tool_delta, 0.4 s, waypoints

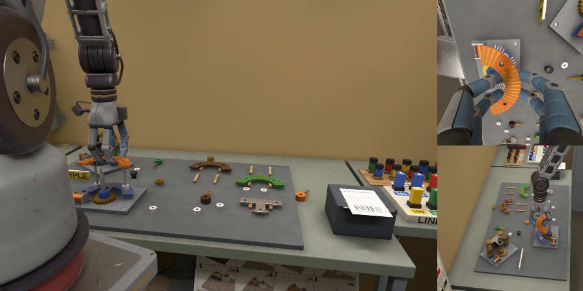R -277 270 728, 0 100 -1, 16 1 99, 25, tips 18 -20 146, 18 20 146, -18 21 146, -18 -20 146. Base. Camera 388, 0 31 95, 100 -1 0

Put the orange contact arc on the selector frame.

R500500504500500500485t500513496i500481493m500481493r500518493 B500500500
